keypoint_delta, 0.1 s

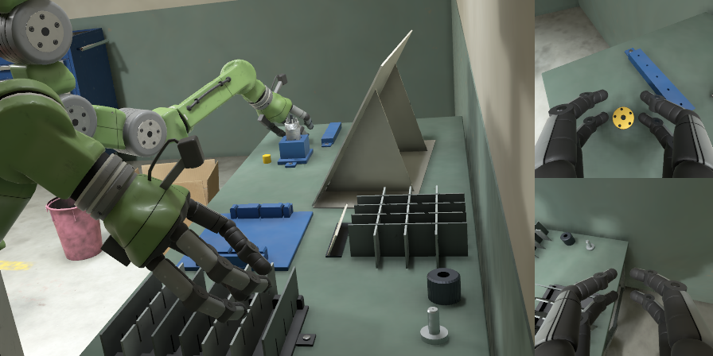R -58 301 572, 71 71 -2, -2 0 -100, 17, tips 18 -16 146, 18 17 146, -18 17 146, -18 -17 146. L 24 442 1660, 50 71 49, 70 -1 -71, 44, tips 18 30 146, 18 -30 146, -18 -31 146, -18 31 147. Base. Camera 469, -4 32 95, 99 12 0

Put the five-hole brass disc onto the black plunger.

R500500500501501504500501495t500500500i500500500m500500500r500500500 L500501500497500502503500496t500499500i500501500m500501500r500498500 B500500500
